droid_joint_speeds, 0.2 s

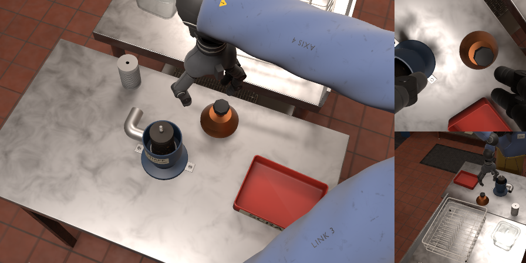R joints -12 130 14 122 -66 32 -138, 574 -491 1063, 0 0 -100, 10 -100 0, 82, tips 0 -53 176, 15 51 178, -15 52 178. Torso joints 574. Camera 87 -288 1918, 42 -16 -90, -31 -95 2

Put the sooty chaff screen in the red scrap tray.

[0.07, 0.16, 0.30, 0.25, 0.01, 0.20, 0.16, 0.46, 0.000, 0.000, 0.000, 0.000, 0.000, 0.000, 0.000, 0.000, 0.000, -0.003]
